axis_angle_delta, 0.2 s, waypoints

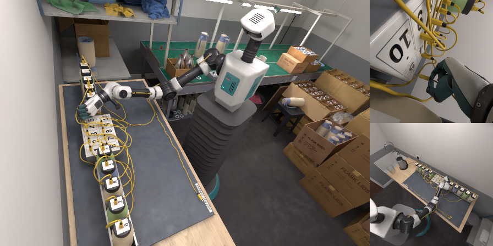R 721 -426 149, 75 -53 -39, 58 81 2, 0, tips 17 37 106, 19 52 108, 7 46 62, -10 43 56, -22 42 51. Base. Camera 952 340 870, -62 -39 -68, -67 71 21

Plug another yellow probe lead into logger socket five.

position: -1.4 0.7 0.8; rotation: -0.03 -0.08 1.00 4.7; gripper: 0.0; thumb: 0.2 1.2 -0.6; index: 0.2 -1.2 -0.8; middle: 0.0 0.0 0.0; ring: 0.0 0.1 0.0; little: 0.0 0.0 0.0
base: 0.0 0.0 0.0
